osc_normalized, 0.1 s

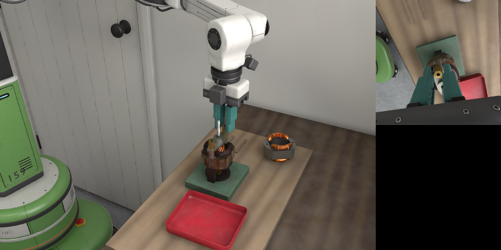R 756 246 167, 0 0 -100, 99 11 0, 19. Camera 1235 -386 677, -58 61 -54, 74 68 -3

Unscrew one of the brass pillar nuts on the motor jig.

[-0.003, 0.001, -0.001, 0.000, 0.000, -0.315, 0.59]
